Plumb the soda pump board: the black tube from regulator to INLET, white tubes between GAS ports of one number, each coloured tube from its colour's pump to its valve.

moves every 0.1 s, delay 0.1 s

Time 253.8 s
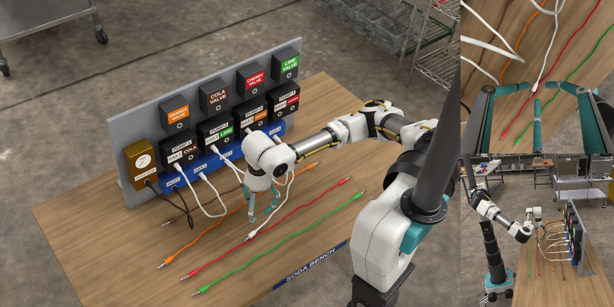C546 R516849515501600500565499424040t500474700i523514700m477514699e603775543

R495533489500494501500
R498521494
hold
hold
hold
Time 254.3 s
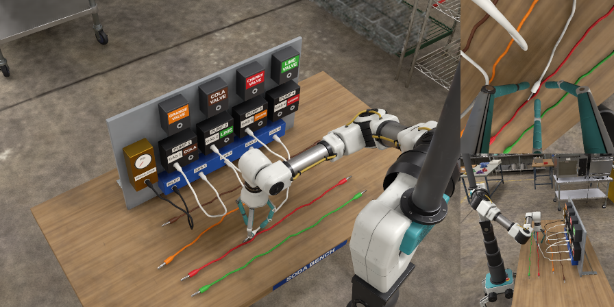C546 R514860511500600500571500430040t500474700i523514700m477514699e600780540

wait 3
R501500498t500505500i495497500m504497500
R501502498
R501507498t500505500i495497500m504497500
R501512499t500504499i494496498m505497499
R500514498t500512496i485491494m515491495
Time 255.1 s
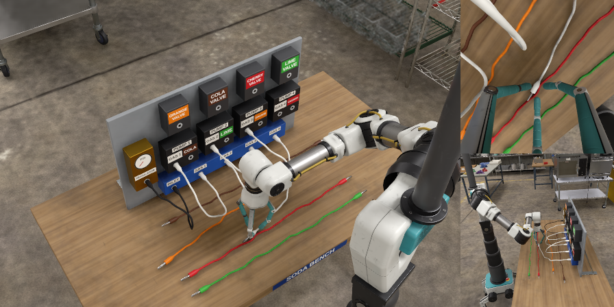C546 R514861511500600500571500430030t500479700i518511700m481511699e601781539

R499513499t500500501i501500500m500500501
R495509504t500496502m495503502
R489505509t500494502
R485502513
R483501514
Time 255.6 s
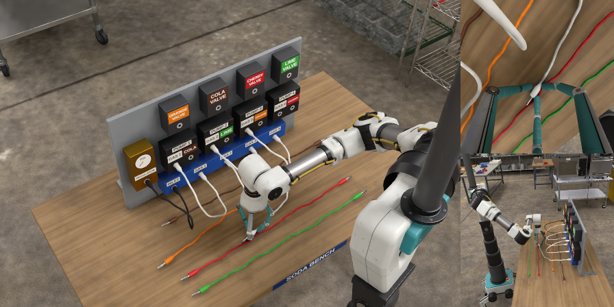C546 R513866513500600500571500430026t500481700i517509699m483510700e600782538

R488502510
R494503505
R498504501
R500504499
hold
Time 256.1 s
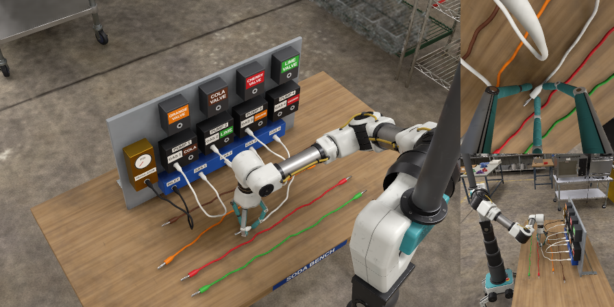C546 R509867517500600500571500430027t500480700i517510699m483510700e597782538

hold
hold
Rt500503500i501501501m503498500
Rt500505500m505497500
Rt500505500
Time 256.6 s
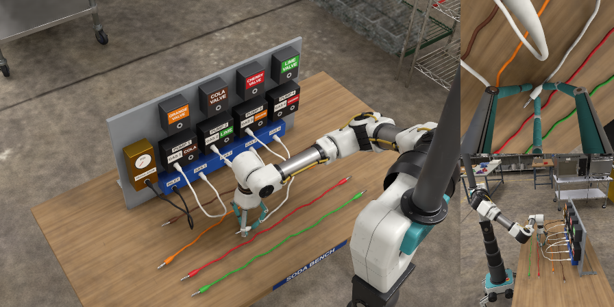C546 R509867517500600500571500430026t500481700i517510699m483510700e597782538

Rt500505500m505497500
Rt500505500m501499500
Rt500504499i496498499m506496498
Rt500514494i483490494m518488492
Rt500523490i472484488m529482486
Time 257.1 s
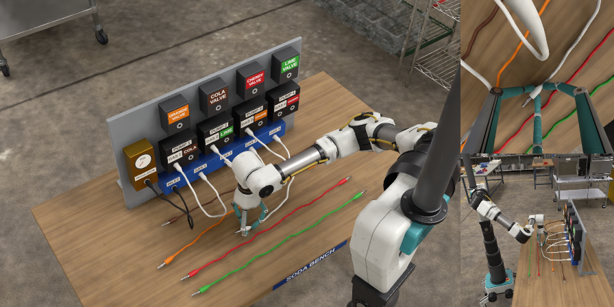C546 R509867517500600500571500430020t500487700i517510699m487509700e597782538

Rt500525489i470482486m531480484
R500497498i477483489m526480485
R500493498m522480487
R500488499
R500484499
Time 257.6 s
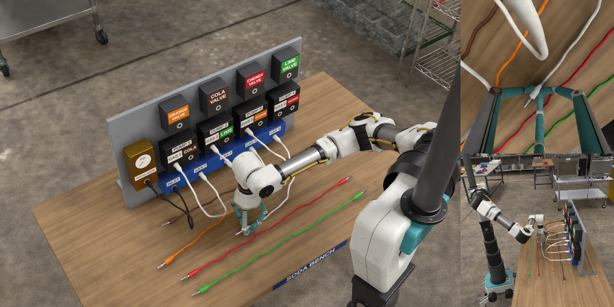C546 R509867516500600500571500430009t500488699i506509695m497509697e597782538

R501481499
R501481499
R500485499
hold
hold
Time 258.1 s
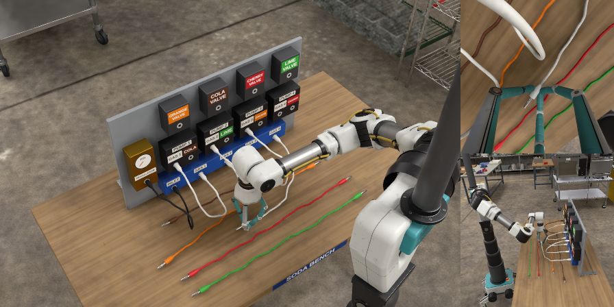C546 R509861516500600500571500430009t500488699i506509696m497509697e597780539

hold
hold
R504490500
R510481502
R520467507500504501500
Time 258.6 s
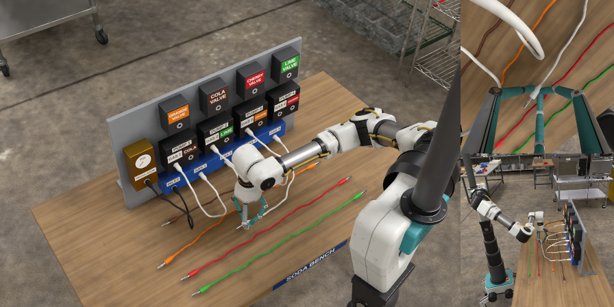C546 R509859517500600500571500430009t500488699i506509696m497509697e597779540

R529457512499510501500
R540448521498519502500
R547443527498528503500
R551443533497534503500
R550447537497538504500
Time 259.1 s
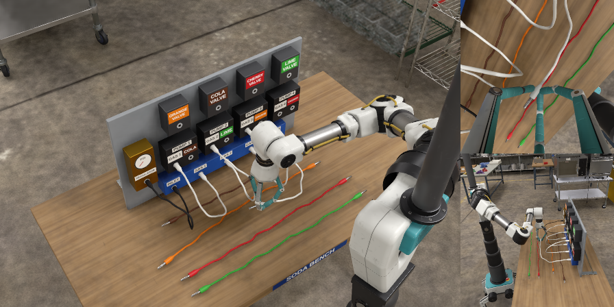C546 R522842523497600499555501416009t500488699i506509696m497509697e611773546

R547454542498540504500e567465511
R544462545498541504500e564464507
R539470550499541505500
R535478554500541505500
R530486558500540505500
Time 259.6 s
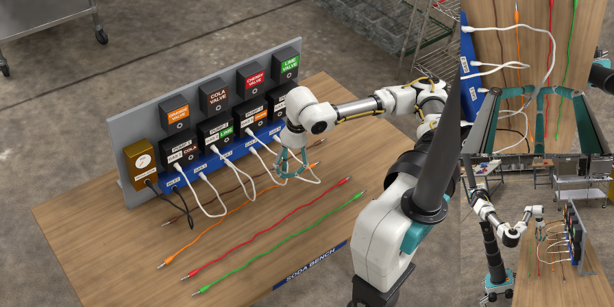C546 R540826541489599500503500400009t500488699i506509696m497509697e636760549

R526492562501541505500
R521499567502541505500
R516504571503541505500
R510510574503539504500
R504514575503536504500
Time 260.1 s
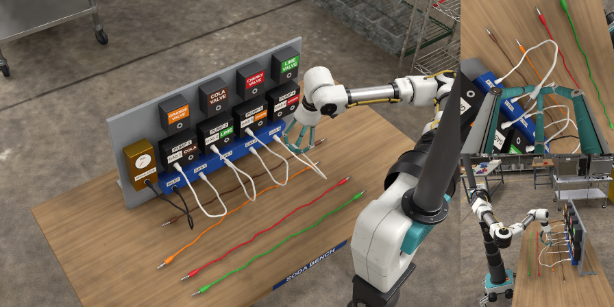C546 R549825567485598509450500414009t500488699i506509696m497509697e651752547

R497517569503529503500
R492517559503522502500
R490513545503513501500
R489509532
R492505518
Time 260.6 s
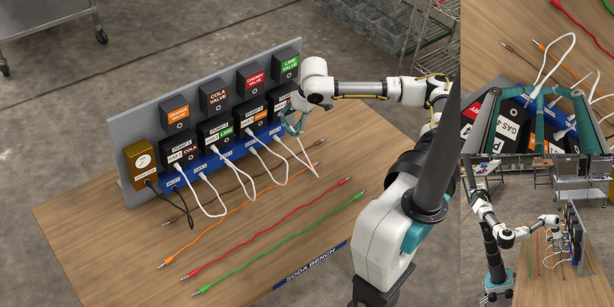C546 R549831592486598516424500435009t500488699i506509696m497509697e646756548

hold
hold
hold
hold
R499499503500499500500
R498498508500498500500
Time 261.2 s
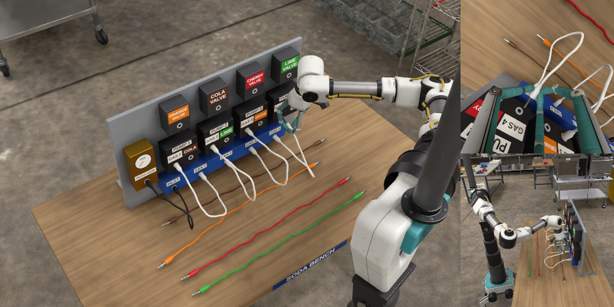C546 R547832596486597517423500436009t500488699i506509696m497509697e642758548

R496498510
R496498509
R495498506
R496498505
R496498504
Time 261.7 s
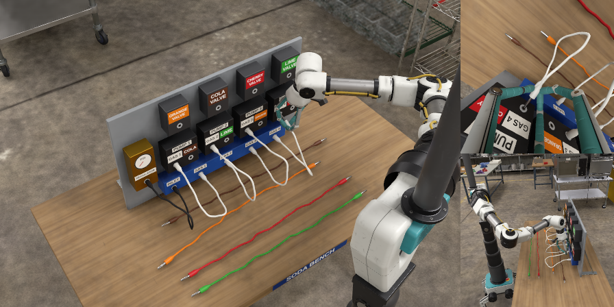C546 R546832600486598517424500435009t500488699i506509696m497509697e640758549

R497497503
R498495501
R500492499501500501500
R500490498
R500488499
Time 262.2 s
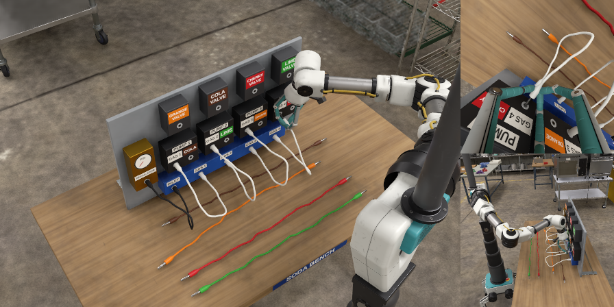C546 R545831601485597517424500434009t500488699i506509696m497509697e639759549

R499487500502500501500
R499487500
R499490500i479484490m520480488
R499494499501500501500
hold
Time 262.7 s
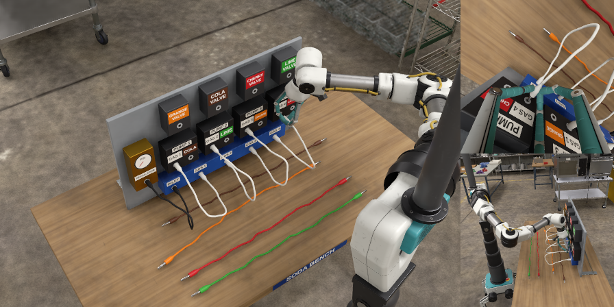C546 R545828601485597519424501435008t500488699i505509696m498508697e640757549

hold
hold
R500499499
R499501500t500536483i468476480m533473477
R498501502t500541479i462472474m539470471
R496500503t500542478i461472473m540469470
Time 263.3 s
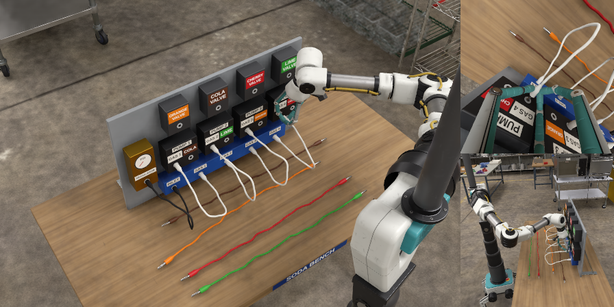C546 R545828601484597519424500435008t500488699i505509696m498508697e640757549

R495498505i461472474
R493498507t500541479
R492498509
R492498510
hold
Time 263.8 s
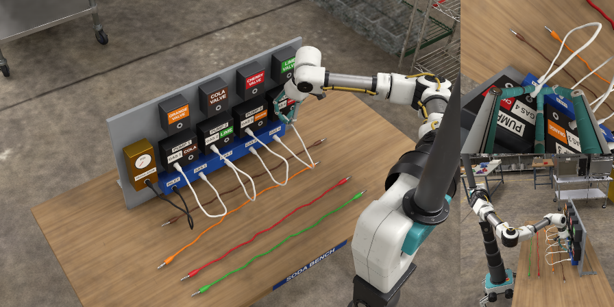C546 R544828603484597519424500435008t500489698i506509696m499509697e638758550

hold
hold
hold
R497499501t500528488i473480485m527478483
R498499497t500507498i493495498m507495497
R500499496504500504500t500499500i500500501m499500500
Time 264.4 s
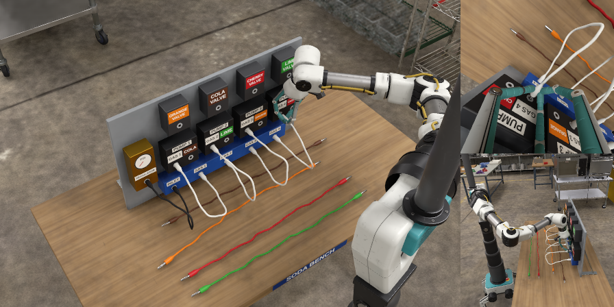C546 R544828603485597518424500435008t500489698i506509696m499509697e637758550

R501500494508501507500t500499500i501501500m499500500
R504502492513502511500t500499500i501501500m499500500
R507502490518503515500t500499499i501500499m499501499
R508503488522503519500
R508503487524503521500
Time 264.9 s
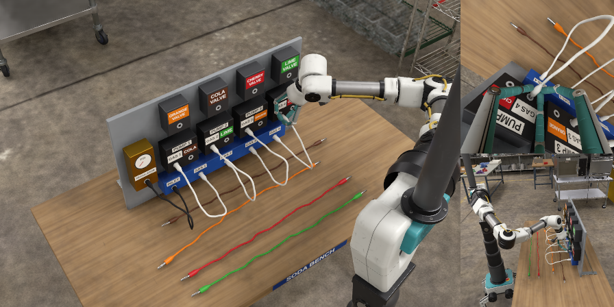C546 R544828603476592530423501437014t500485699i508511696m496511698e646758547

R508503486524503521500t500501500i501500500
R506503487523502520500
R505503488522502519500
R504503489522501518500i499499500m501498500e522512482
R505504490522501517500i497498500m501498500e517518481
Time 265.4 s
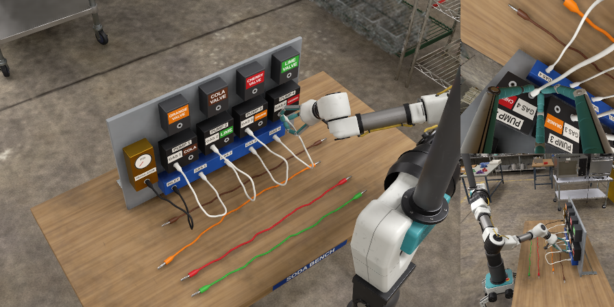C546 R545828601458569558419500441015t500486698i509511696m495512697e662759539

R504504490522501517500e513524480
R504505491521502516500e509529479
R503504491520502515500t500499500i500500501m499499500
R503503492518502513500t500498501i504500502m493500501
R502503493515501510500t500497501i506499502m491500501
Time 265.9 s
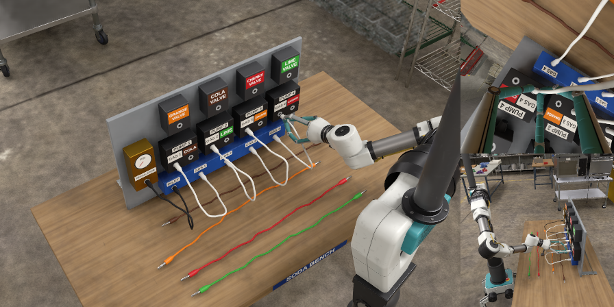C546 R546828600448540576417500444013t500486698i507510696m495510697e667768531

R501501495510501507500i506499502m492499502
Ri504500501
Rt500499501i503500501m498499501
hold
hold
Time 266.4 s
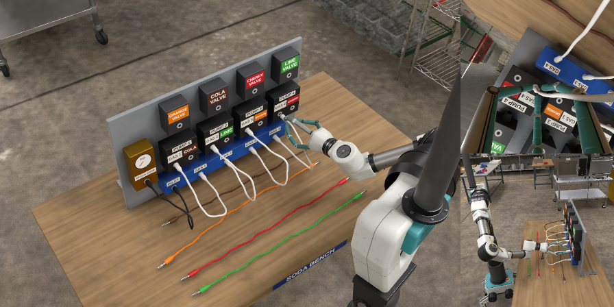C546 R547829599446524581417500445022t500482699i514509699m485509700e667775527

hold
R499498499t500504500i498499500m502498500
R499498500t500506500i496498500m504497500
Rt500506500m505497500
R499498501t500506500i496498500m505498500
Rt500506500i496498500m505498500
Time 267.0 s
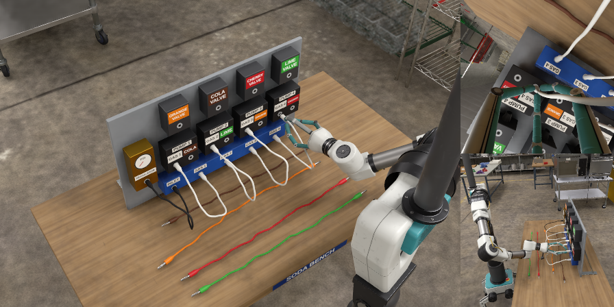C546 R547829599446524581417500445012t500489700i512507699m489506700e666775527

R498498500t500506500i496498500m505497500
Rt500501500i496498500m500499500
Ri496497500
R499499500t500508497i493495497m509495497
Rt500515494i486492493m517491493
Rt500520492i479488490m523487490
hold
